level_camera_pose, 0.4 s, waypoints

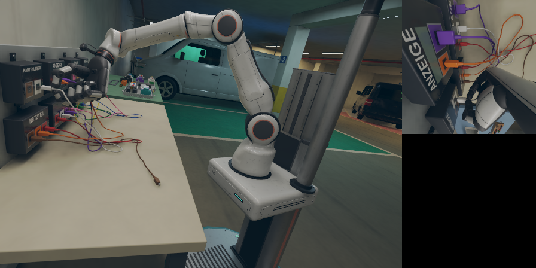R -415 156 636, -38 11 -92, 17 98 5, 0, tips 23 53 155, 27 77 158, 9 63 89, -15 61 80, -31 59 72. Base. Camera 1210, 6 31 95, 98 -18 0
R396539409462511408517598505000t500500500i500500500m500500500r500500500l500500500 B500500500

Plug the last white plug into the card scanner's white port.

R395539409462511408517598505000t503520489i503480487l501500500
